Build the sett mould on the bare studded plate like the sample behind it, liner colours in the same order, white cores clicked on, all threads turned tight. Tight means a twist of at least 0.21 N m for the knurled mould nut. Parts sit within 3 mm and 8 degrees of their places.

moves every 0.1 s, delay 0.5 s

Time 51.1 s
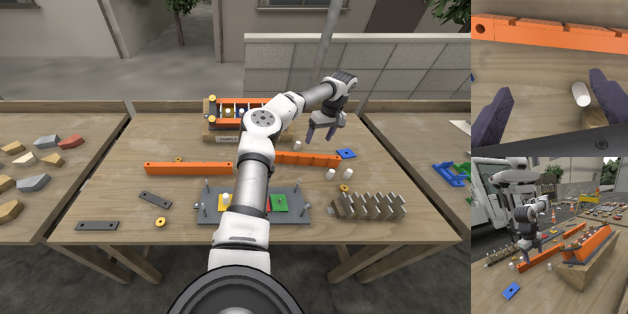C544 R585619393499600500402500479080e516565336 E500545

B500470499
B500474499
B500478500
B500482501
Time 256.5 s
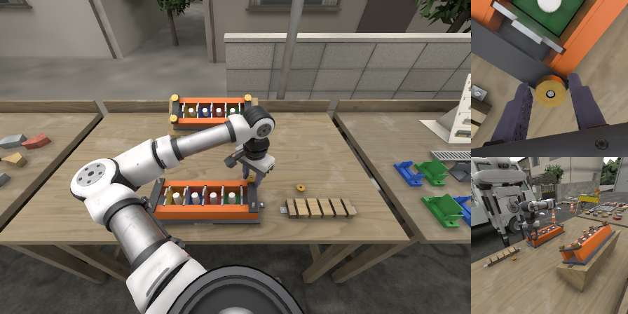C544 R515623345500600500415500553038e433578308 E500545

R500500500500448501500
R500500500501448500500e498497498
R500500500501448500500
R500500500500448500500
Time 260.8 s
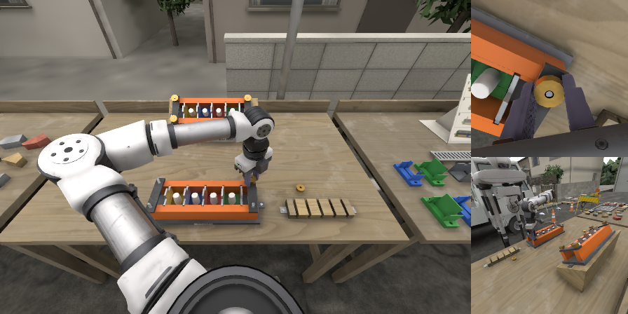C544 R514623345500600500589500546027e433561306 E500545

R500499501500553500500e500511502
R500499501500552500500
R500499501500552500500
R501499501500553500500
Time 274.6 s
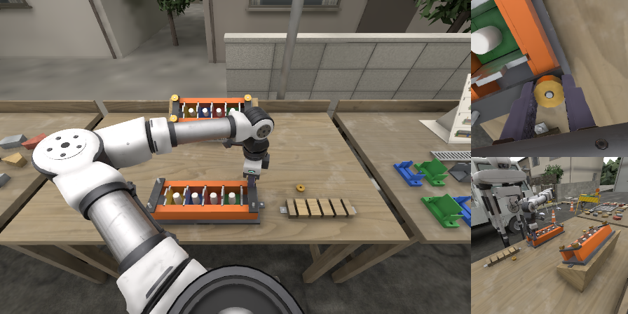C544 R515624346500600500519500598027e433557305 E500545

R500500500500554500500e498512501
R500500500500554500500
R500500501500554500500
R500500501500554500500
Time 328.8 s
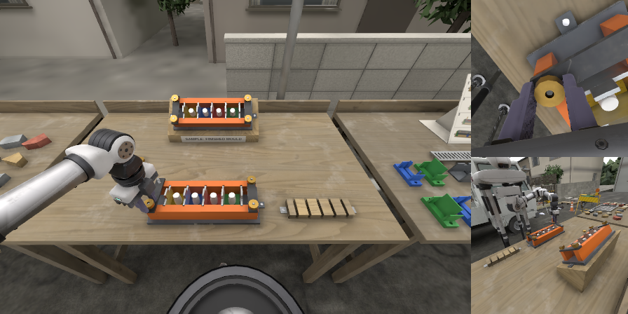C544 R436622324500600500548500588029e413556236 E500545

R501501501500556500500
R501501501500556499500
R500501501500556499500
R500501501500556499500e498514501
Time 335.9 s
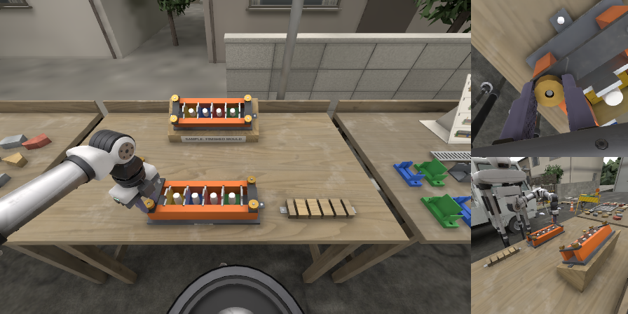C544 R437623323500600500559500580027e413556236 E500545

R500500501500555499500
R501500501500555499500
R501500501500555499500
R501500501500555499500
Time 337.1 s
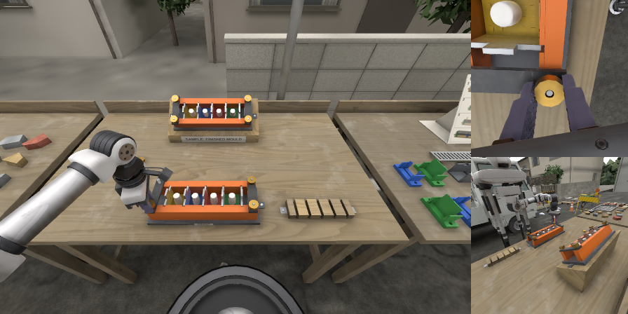C544 R437623323500600500505500400027e410571237 E500545

R501500500499554499500e499510502
R501500500499554500500
R501500500500551500511
R501500500500532500500
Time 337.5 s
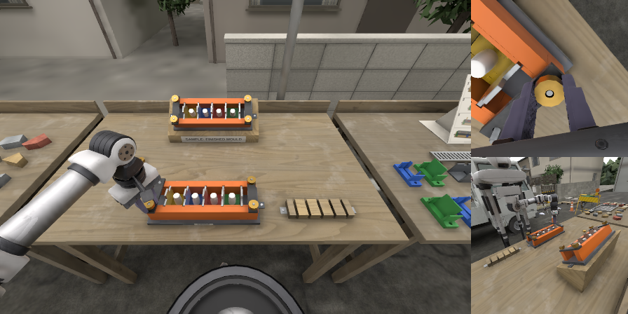C544 R437623323500600500431500428027e410574237 E500545

R501500500500512500500
hold
hold
hold
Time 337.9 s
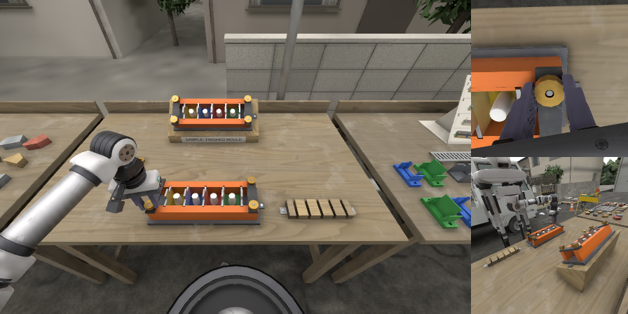C544 R437624323500600500400500499027e410578237 E500545

R500500500500496500500
R500500500500478500500
R500500500500459500500
R500500500500450500500
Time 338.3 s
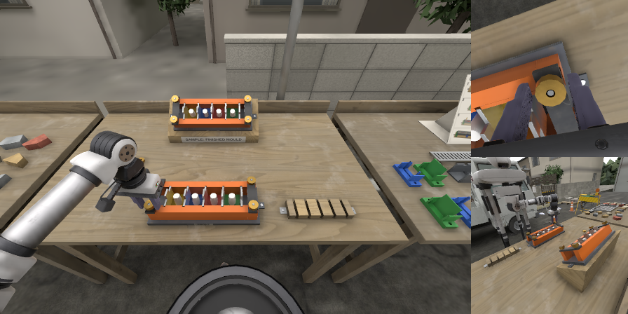C544 R437624323500600500400500510038e410578237 E500545

R500501500500448500500
R500500501500448500500
R500500501500448500500
R500500501500448500500
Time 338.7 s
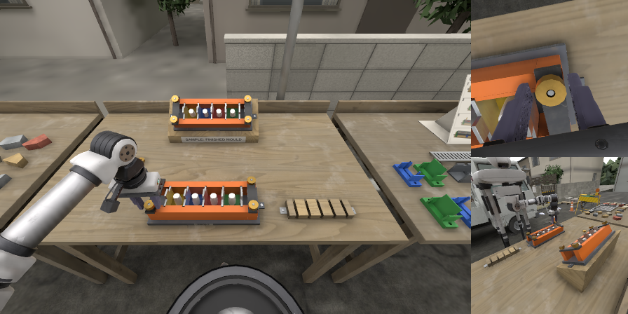C544 R437624323500600500402500478038e410577237 E500545

R500500500500448500500
R500500500500448500500
R500500500500448500500
R500500500500448500500
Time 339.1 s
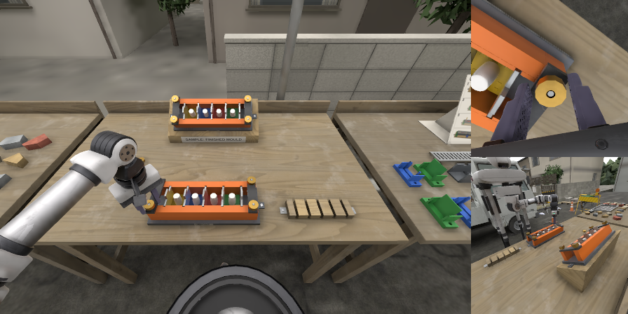C544 R437624324500600500446500416038e410574237 E500545

R500500500500448500500
R499500501500448500500
R499500500500448500500
R500500500500448501500
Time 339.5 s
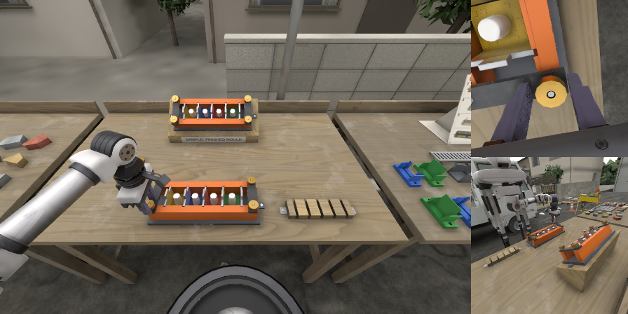C544 R437624324500600500521500402038e410571237 E500545

R500500500500448501500
R500500500500448500500
R499499500500448500500
R500499500500448500500
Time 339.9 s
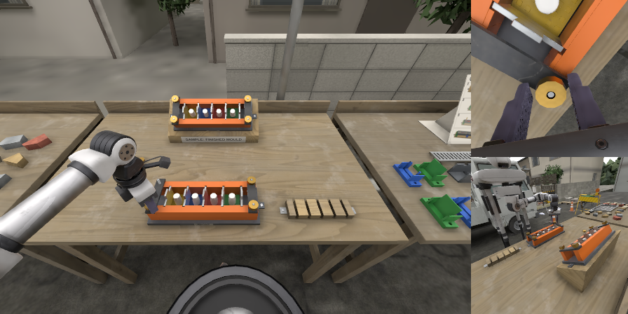C544 R437624324501600500584499445038e411567236 E500545

R500500499500448500500e502493499
R500500499500448501500
R500500500500448501500
R500500500500448500500
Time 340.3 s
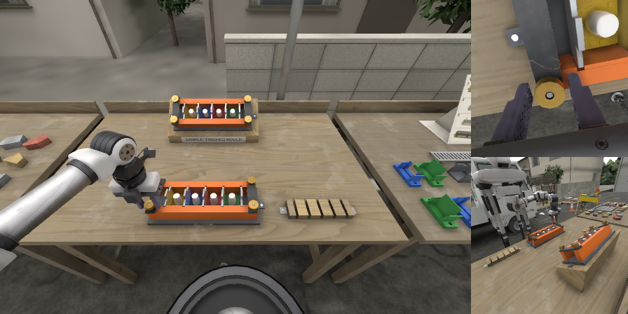C544 R436624324500600500598500520038e411562236 E500545

R500500499500448500500
R500500499500448500500
R500500500500448500500
R500500500500448501500
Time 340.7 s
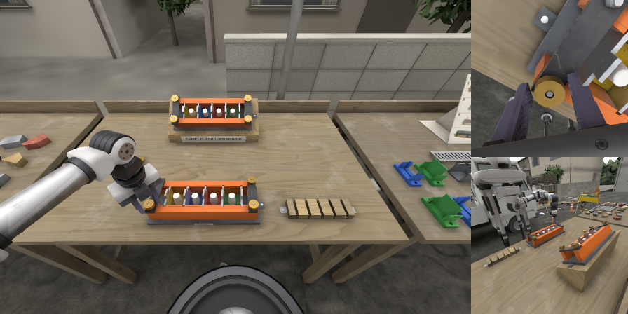C544 R437623324500600500555500583038e412557236 E500545

R500500500500451501485
R501500500500468500500
R500500500500486500500
hold
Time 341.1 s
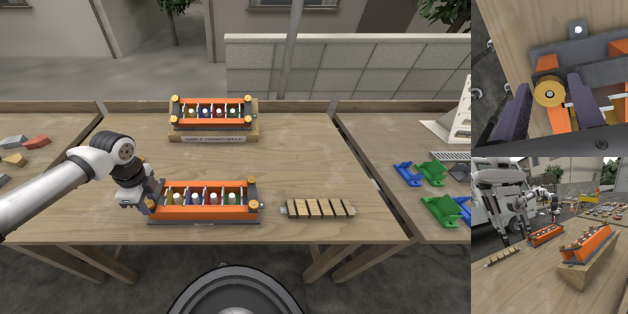C544 R437623323500600500481500598038e414552236 E500545

hold
hold
hold
R500500500500500500495
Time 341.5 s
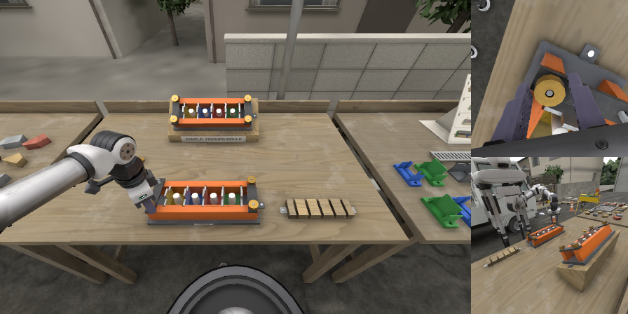C544 R437623323500600500436500577038e415547237 E500545

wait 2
R500500500500522500500e497510498
R500500500500544499500
R500500500500552499500
R500500500500552500500
R500500500500553500500
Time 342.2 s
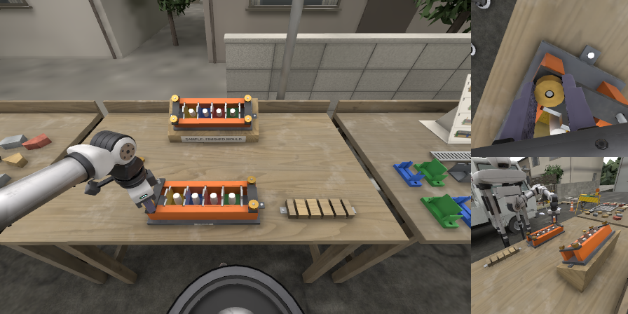C544 R437623323500600500436500577027e416547237 E500545

R500500501500553499500e496516500
R500500501499552499500
R500500501500552500500
R500500501500553500500
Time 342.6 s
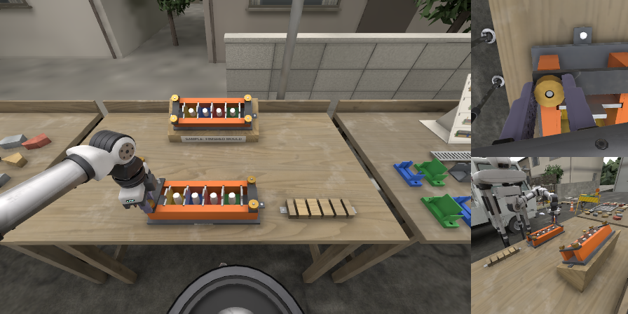C544 R436623323500600500502500600027e414553236 E500545

R500500501500553500500
R500500501500553499500
R500500501500552499500e497515500
R500500501500552500500
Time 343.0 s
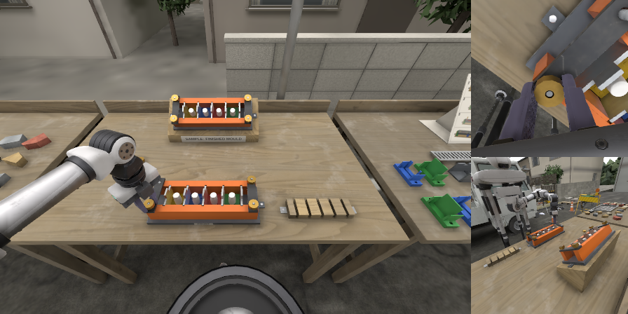C544 R437623323500600500572500569027e412559236 E500545

R500500501500553499500
R500500501500553499500
R500500501500552499500
R501500501500552499500
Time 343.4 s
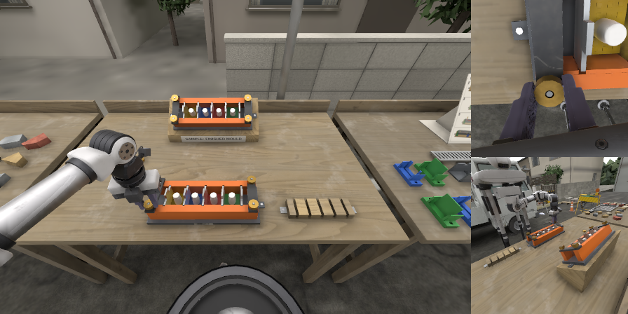C544 R437623323500600499600500498027e411564236 E500545

R501500501500553500500
R501500501500553500500
R501500501500553499500
R501500501499553499500e499509503
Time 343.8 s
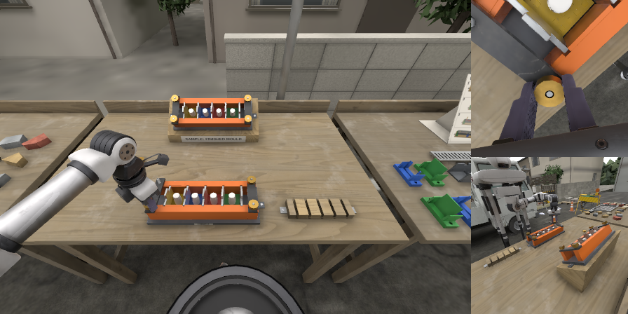C544 R437623323500600500569500428027e411568237 E500545

R501500501499553500500
R501500501500552500500
R501500500500552499500
R501500500500553499500
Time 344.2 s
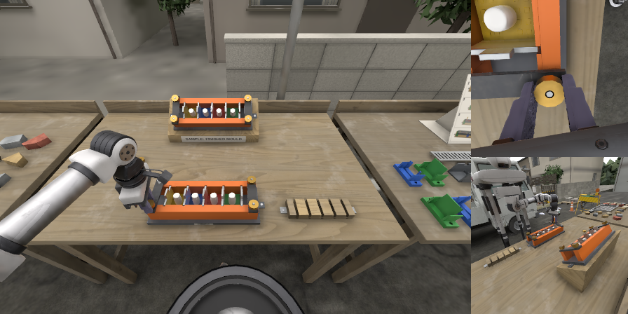C544 R437623323500600500497500400027e410571237 E500545

R501500500500553500500
R501500500500553500500
R501500500499549499511
R501500500499531500500
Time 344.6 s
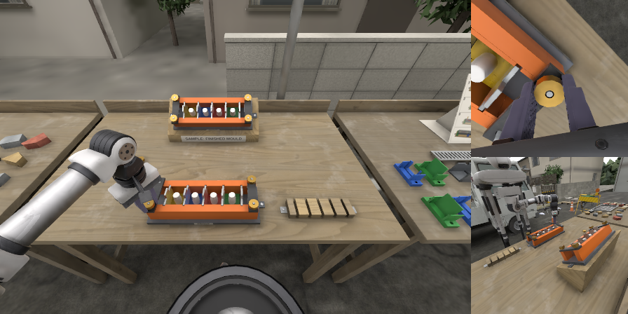C544 R437623323500600500427500431027e410574237 E500545

R501500500500511500500
hold
hold
R500500500
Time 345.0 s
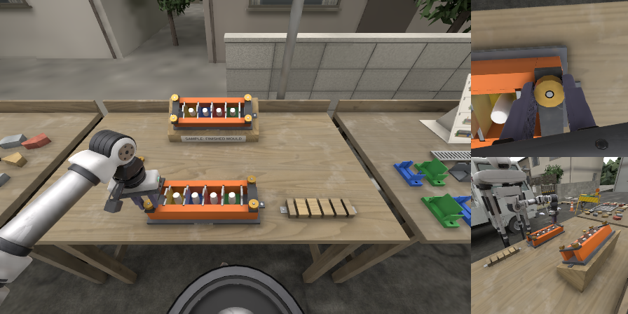C544 R437623323500600500400500501027e410576237 E500545

R499500500500496500500
R500500500500478500500e500501501
R500500500500459500500
R500500500500450500500
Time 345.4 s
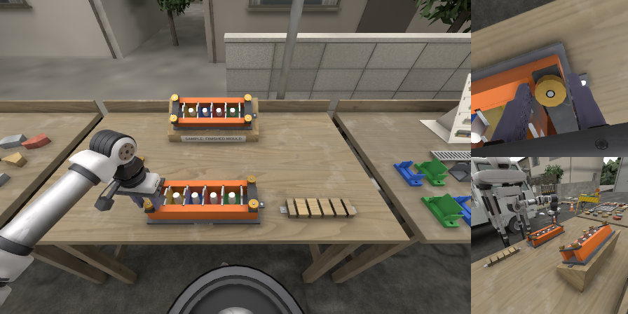C544 R437623323500600500401500511038e410576237 E500545

R500500500500448500500
R500500501500448500500
R500500501500448501500
R501500500500448501500
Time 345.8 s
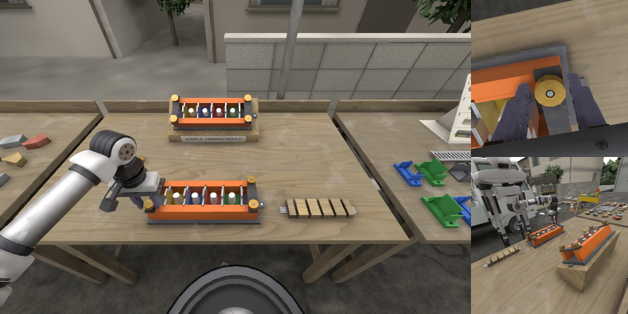C544 R437623323500600500402500480038e410576237 E500545

R501500500500448500500
R500500500501448500500
R499500500501448500500
R500500500500448500500
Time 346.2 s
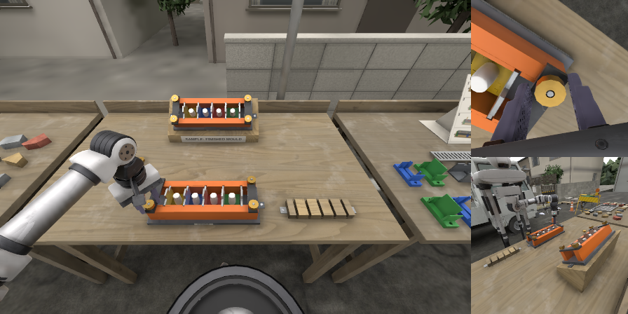C544 R437623324500600500445499417038e410573237 E500545

R500500501500448500500
R500500501500448500500e501494501
R499500500500448500500
R499500500500448501500
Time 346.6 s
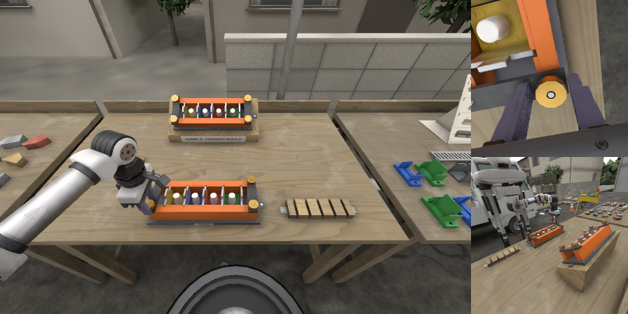C544 R437623323500600500519500402038e410570237 E500545

R500500500500448501500
R500500500500448500500
R499499500500448500500e501492499
R500500500501448500500
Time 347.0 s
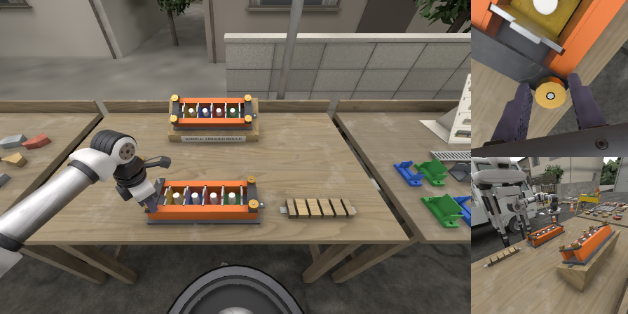C544 R437623324500600500583500444038e411567237 E500545

R500500499500448501500
R500500499500448501500
R500500500500448500500
R500500500500448500500
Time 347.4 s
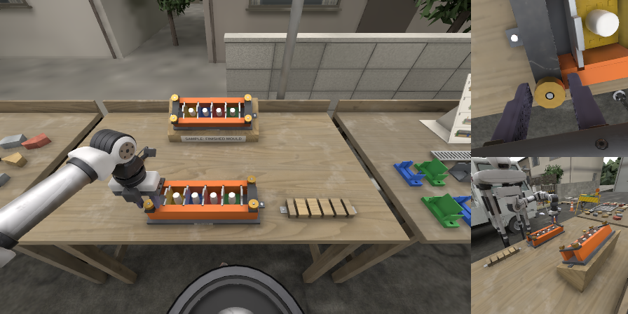C544 R436623324500600499598500519038e411563237 E500545

R500500500500448500500e502491499
R500500499500448501500
R500500499500448501500
R500500500500448500500
